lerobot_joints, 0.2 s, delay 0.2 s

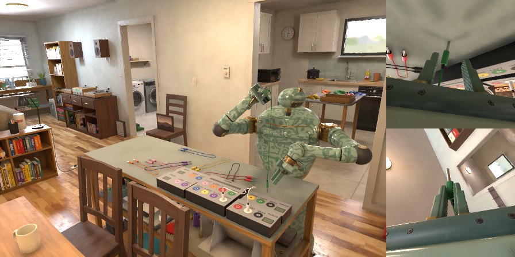R joints 109 24 -37 120 59 -95 23, 535 -68 554, 88 42 22, -10 60 -79, 12. L joints 102 33 -89 120 89 -71 39, 495 -2 74, 28 -49 -82, 94 33 12, 42. Torso joints 188. Base. Camera 1836 198 758, -85 -44 -28, -45 89 -3
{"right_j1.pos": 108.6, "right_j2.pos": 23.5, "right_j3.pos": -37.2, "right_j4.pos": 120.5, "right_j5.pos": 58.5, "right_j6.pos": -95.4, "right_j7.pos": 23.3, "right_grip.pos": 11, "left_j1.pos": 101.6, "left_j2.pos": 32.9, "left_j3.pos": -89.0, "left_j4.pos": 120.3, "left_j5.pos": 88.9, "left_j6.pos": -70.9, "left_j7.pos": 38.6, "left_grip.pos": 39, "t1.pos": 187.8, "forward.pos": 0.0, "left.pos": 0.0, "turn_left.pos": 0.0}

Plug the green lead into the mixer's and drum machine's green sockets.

{"right_j1.pos": 108.6, "right_j2.pos": 23.5, "right_j3.pos": -37.2, "right_j4.pos": 120.5, "right_j5.pos": 58.5, "right_j6.pos": -95.4, "right_j7.pos": 23.3, "right_grip.pos": 0, "left_j1.pos": 98.8, "left_j2.pos": 25.8, "left_j3.pos": -90.4, "left_j4.pos": 114.9, "left_j5.pos": 83.5, "left_j6.pos": -70.4, "left_j7.pos": 40.8, "left_grip.pos": 39, "t1.pos": 187.8, "forward.pos": 0.0, "left.pos": 0.0, "turn_left.pos": 0.0}
